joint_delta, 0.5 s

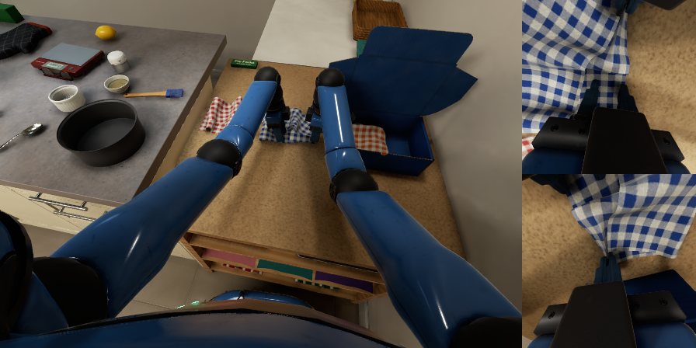R joints -9 51 56 0 -107 -69, 691 -116 29, 0 0 -100, 98 -20 0, 2. L joints -14 58 38 15 -94 -81, 703 6 17, -3 -25 -97, -99 10 0, 34. Torso joints 530. Base. Head 7 56. Camera 101 8 643, 55 7 -83, 12 -99 0

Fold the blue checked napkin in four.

R500500499500500500503 L482497504500504518500 B500500500
